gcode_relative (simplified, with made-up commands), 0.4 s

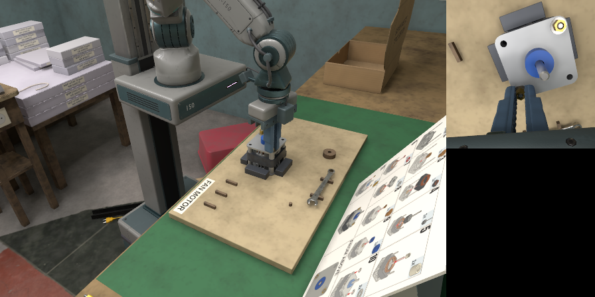R 515 -135 101, 0 0 -100, 10 99 0, 9. Camera 890 -704 545, -57 61 -55, 75 65 -5

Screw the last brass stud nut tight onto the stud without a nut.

G91 G1 X-0.3 Y0.1 Z-0.3 A0.2 B-0.2 C-47.5 S0.0
